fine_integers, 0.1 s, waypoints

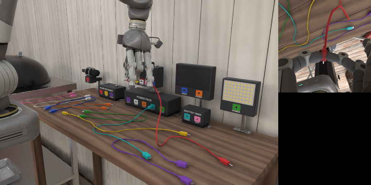R 448 -204 225, -15 0 -99, -44 -90 7, 6, tips 0 -17 157, 30 97 176, 0 13 159, -30 95 176. Base. Camera -116 -783 392, 70 67 -25, 69 -72 0
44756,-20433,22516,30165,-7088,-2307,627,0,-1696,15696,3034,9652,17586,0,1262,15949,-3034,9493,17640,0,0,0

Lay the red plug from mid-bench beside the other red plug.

46759,-26835,27516,30690,-1223,-2161,0,0,-446,14968,3034,9689,17554,0,-847,14630,-3034,9572,17587,-21,0,-4
